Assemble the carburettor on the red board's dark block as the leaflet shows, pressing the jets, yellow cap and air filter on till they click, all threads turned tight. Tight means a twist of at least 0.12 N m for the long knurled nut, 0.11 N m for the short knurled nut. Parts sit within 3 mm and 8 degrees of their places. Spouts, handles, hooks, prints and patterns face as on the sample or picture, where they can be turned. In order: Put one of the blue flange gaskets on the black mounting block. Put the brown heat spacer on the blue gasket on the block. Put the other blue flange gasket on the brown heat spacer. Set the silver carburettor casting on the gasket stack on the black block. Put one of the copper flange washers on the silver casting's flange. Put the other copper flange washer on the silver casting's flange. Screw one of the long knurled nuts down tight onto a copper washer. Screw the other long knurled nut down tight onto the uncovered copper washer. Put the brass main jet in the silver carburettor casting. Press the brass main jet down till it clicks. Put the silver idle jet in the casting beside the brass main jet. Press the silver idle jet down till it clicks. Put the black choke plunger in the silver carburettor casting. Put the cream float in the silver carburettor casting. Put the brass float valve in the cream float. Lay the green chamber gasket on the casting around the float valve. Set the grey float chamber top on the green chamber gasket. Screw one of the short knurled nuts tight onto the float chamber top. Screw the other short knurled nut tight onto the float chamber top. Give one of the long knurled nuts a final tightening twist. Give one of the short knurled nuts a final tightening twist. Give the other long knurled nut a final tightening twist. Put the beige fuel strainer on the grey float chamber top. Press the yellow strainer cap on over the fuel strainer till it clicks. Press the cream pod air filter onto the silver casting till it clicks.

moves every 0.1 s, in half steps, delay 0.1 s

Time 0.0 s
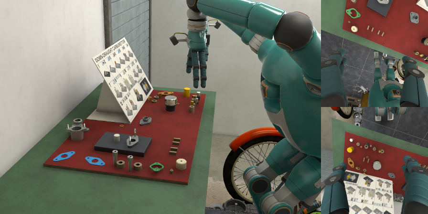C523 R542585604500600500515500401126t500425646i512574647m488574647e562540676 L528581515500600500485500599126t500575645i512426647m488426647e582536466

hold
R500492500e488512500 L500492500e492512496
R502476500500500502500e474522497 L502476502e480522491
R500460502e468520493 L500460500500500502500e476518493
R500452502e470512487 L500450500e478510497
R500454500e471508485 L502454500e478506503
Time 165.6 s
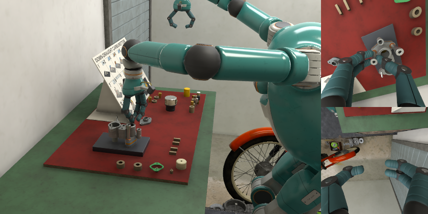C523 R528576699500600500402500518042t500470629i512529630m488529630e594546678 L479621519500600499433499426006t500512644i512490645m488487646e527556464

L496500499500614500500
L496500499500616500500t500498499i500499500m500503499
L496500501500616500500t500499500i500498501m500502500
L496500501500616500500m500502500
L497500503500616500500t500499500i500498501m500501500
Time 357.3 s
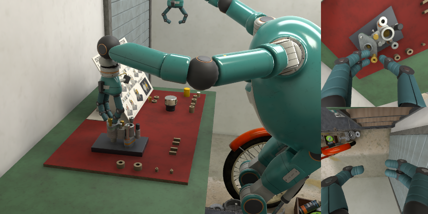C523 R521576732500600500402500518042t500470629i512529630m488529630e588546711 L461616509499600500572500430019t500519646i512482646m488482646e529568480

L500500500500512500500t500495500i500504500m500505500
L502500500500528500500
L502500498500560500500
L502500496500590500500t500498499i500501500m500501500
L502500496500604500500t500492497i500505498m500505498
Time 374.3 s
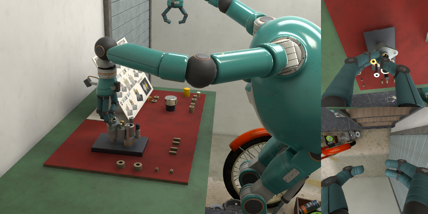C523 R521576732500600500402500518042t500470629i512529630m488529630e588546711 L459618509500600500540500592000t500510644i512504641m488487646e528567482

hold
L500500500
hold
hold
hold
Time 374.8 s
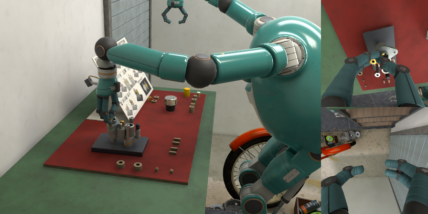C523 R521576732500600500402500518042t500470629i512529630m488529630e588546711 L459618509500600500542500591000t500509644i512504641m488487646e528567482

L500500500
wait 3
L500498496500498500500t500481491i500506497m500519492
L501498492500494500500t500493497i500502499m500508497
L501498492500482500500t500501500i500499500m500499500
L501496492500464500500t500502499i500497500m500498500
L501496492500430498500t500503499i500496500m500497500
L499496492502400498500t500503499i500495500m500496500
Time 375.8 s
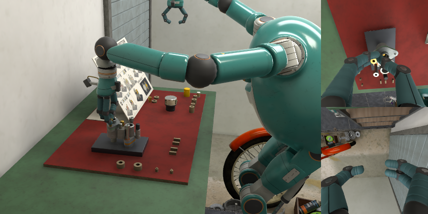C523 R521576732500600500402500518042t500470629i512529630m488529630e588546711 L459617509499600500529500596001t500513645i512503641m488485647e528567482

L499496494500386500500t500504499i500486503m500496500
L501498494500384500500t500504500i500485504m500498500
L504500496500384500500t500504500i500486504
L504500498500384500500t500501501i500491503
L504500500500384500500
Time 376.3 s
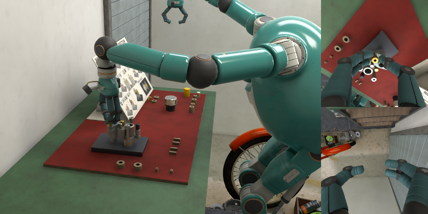C523 R521576732500600500402500518042t500470629i512529630m488529630e588546711 L460617507500600500434500575017t500519645i512488645m488482647e529567481

L504500500500384500500i500497501
L504502500502384498500
L504506500502392498500
L502506500500432500500
L500502500500474500500
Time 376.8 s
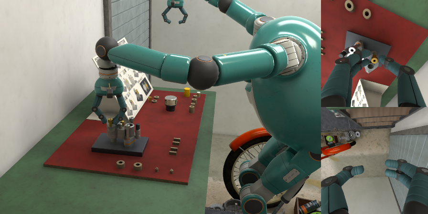C523 R521576732500600500402500518042t500470629i512529630m488529630e588546711 L461617507500600500402500478019t500519646i512483646m488482647e530568480

hold
hold
hold
Lt500496500i500503500m500504500
L500498502t500495500i500504500m500505500
Lt500495500m500505500
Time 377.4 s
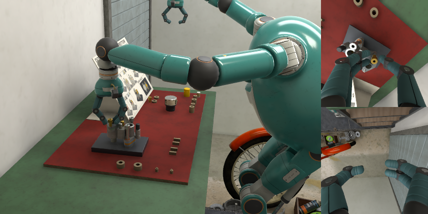C523 R521576732500600500402500518042t500470629i512529630m488529630e588546711 L461617507500600500405500467017t500517646i512483646m488483647e530568480

Lt500495500i500504500m500505500
Lt500499500i500504500m500505500
Li500504501m500505500
L500502500498502500500i500504500m500500499
L500502500498512500500i500505500m500500499
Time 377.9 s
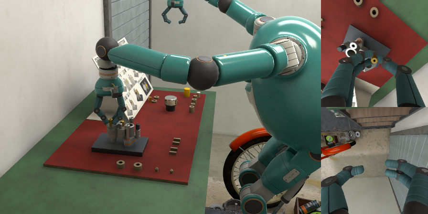C523 R521576732500600500402500518042t500470629i512529630m488529630e588546711 L461617507500600500405500468009t500515646i512489647m488488648e530568480

L500500500500522500500i500506499
L498500500500532500500i500505500
L498500498500540500500t500488495i500506497m500508497
L498500500500542500500t500478489i500513493m500517493
L500500500500542500500t500477488i500513492m500518492
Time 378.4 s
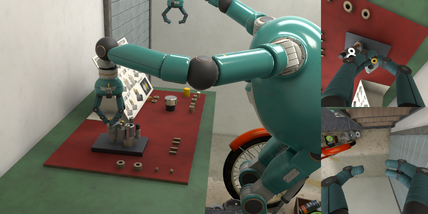C523 R521576732500600500402500518042t500470629i512529630m488529630e588546711 L460617507500600500400500494004t500513645i512497645m488487646e529568480

L500500500500542500500m500519491
L502498498500542500500t500477488i500507496m500521490
L502498500500542500500t500475485i500508495m500524488
L502498500500542500500t500475486
L502498500500544500500i500508495
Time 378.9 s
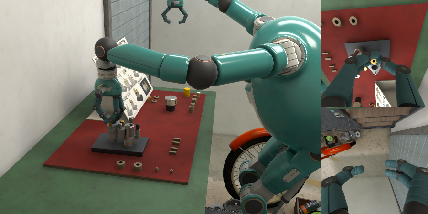C523 R521576732500600500402500518042t500470629i512529630m488529630e588546711 L460617507500600500406500533000t500511644i512504641m488488646e529568481

L502498500500544500500
L502498500500542500500
L502498500500542500500
L502498500500542500500
L502498500498542500500
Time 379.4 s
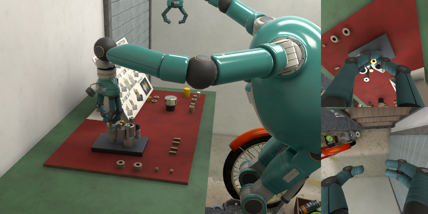C523 R521576732500600500402500518042t500470629i512529630m488529630e588546711 L459617507500600500426500568000t500511644i512505641m488488646e529568481

L502498500498542500500
L502498498500542500500
L502498498500542500500
L502498498500542500500
L502498498500542500500
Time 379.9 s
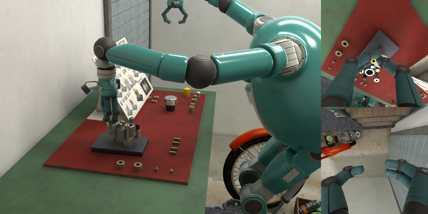C523 R521576732500600500402500518042t500470629i512529630m488529630e588546711 L459617508500600500458500591000t500510644i512505641m488488646e528568482

L502498498500542500500
L502498498500544500500
L502498498500542500500
L502498498500542502500
L502498498500542502500
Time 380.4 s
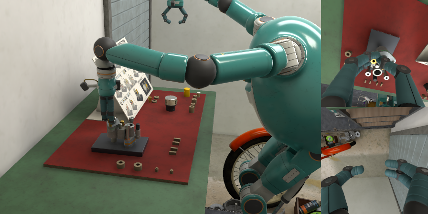C523 R521576732500600500402500518042t500470629i512529630m488529630e588546711 L459617508500600500497500600000t500510644i512505641m488488646e528568482

L502498498498542500500
L502498498498540500500m500525488
L502498496500530500500
L502498496500520500500
L502498496500516500500
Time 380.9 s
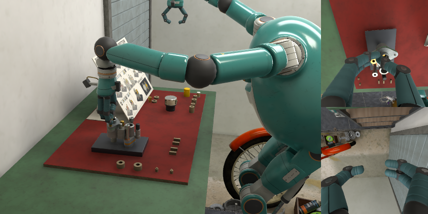C523 R521576732500600500402500518042t500470629i512529630m488529630e588546711 L459617509500600500530500595000t500510644i512505641m488488646e528568482

L502498496500514500500
L502498496500514500500
L502498496500512500500
L500498496500508500500
hold
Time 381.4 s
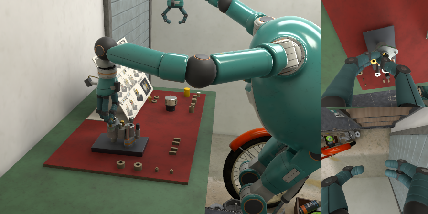C523 R521576732500600500402500518042t500470629i512529630m488529630e588546711 L459617509500600500542500591000t500510644i512505641m488488646e528568482

hold
L501498494500496500500t500482491i500506497m500520491
L501498494500492500500t500494498i500502499m500507498
L499498494500490500500t500501500i500499500m500499500
L500498496500490500500t500502500i500498500m500498500
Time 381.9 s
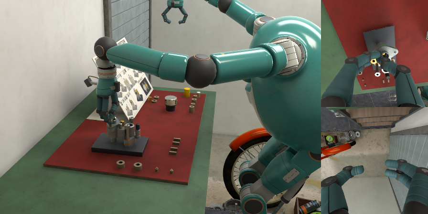C523 R521576732500600500402500518042t500470629i512529630m488529630e588546711 L459617509500600500540500592000t500511645i512504641m488488647e528568482

L502498496500490500500t500502499i500496500m500496500
L502498496500490500500t500503499i500495500m500495500
Lt500506500i500486503m500495500
Lt500507500i500484504m500498500
Lt500506501i500485505
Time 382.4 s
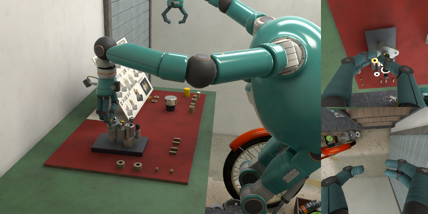C523 R521576732500600500402500518042t500470629i512529630m488529630e588546711 L459617508500600500534500594011t500517645i512496642m488482647e528567482

Lt500503501
Lt500499501i500495502
L500500500500496500500i500497501
L500500500500492500500t500498500
L500498500500482500500
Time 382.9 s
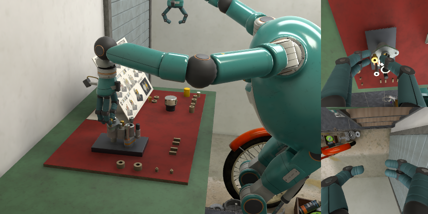C523 R521576732500600500402500518042t500470629i512529630m488529630e588546711 L460617508500600500532500595020t500520646i512483646m488482647e528567482

L500498500500464500500
L500496498500434500500
L500496496500406500500
L502498496500394500500
L502500498500392500500
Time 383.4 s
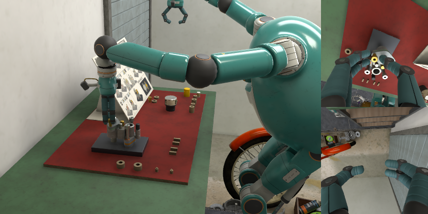C523 R521576732500600500402500518042t500470629i512529630m488529630e588546711 L460616508500600500475500597019t500519646i512483646m488482647e528567482

L502500498500390500500
L502500498500390500500
L504500498500392500500
L504500500500392498500
L504502500500390498500
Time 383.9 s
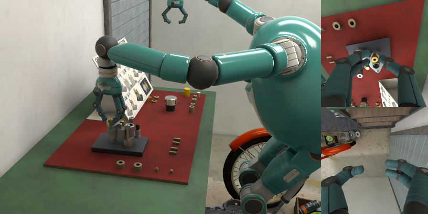C523 R521576732500600500402500518042t500470629i512529630m488529630e588546711 L460616507500600500404500529019t500519646i512483647m488482647e529568480

L504506502500398500500
L502504500500436500500
L500502500
L500500500500496500500
hold
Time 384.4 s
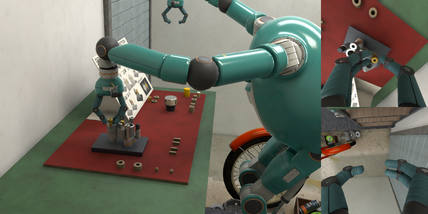C523 R521576732500600500402500518042t500470629i512529630m488529630e588546711 L461617507500600500404500471019t500519646i512483647m488482647e529569480

L500500500
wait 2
L498500500t500495500i500505500m500505500
L498502500
L498502500t500495500i500505500m500505500
Lt500495500i500505500m500505500
Lt500499500i500505500m500505500
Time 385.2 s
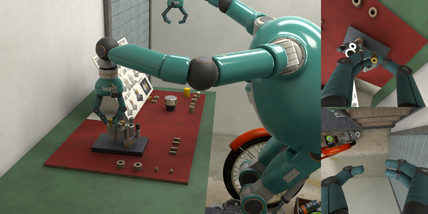C523 R521576732500600500402500518042t500470629i512529630m488529630e588546711 L461617507500600499404500471011t500515646i512487647m488486647e529569480

Li500505500m500501500
L500500500502502500500i500505500m500500499
L500500500502512500500i500505500
L500500500500522500500t500493497i500503498m500506498
L498500500500532500500t500484493i500509495m500513495
